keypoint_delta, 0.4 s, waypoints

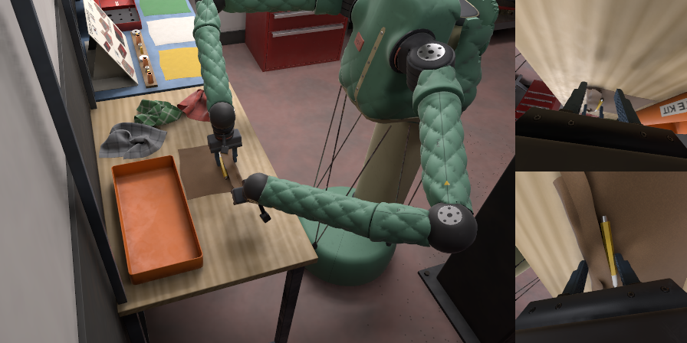R -53 1134 1148, 7 100 2, -95 7 -31, 50. L 16 1112 957, -18 82 54, -95 0 -31, 50. Base. Camera 2011, 4 72 70, 100 -5 0

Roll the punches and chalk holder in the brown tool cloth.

R499500499494500499507499503 L500500500 B500500500
